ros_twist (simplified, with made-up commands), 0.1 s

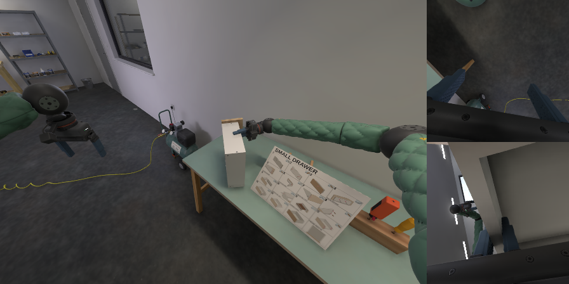R 831 -125 309, -26 96 -13, 4 -12 -99, 15. L 562 469 422, 0 0 -100, 0 100 0, 110. Base. Camera 152 0 802, 78 0 -63, 0 -100 0

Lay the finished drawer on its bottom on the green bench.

right_twist: {linear: {x: 0.096, y: 0.032, z: 0.037}, angular: {x: -0.43, y: -0.01, z: 0.28}}
right_gripper: {position: 0.000}
left_twist: {linear: {x: -0.006, y: 0.008, z: 0.000}, angular: {x: 0.00, y: 0.00, z: 0.00}}
left_gripper: {position: 0.110}
cmd_vel: {linear: {x: 0.000, y: 0.000}, angular: {z: 0.00}}
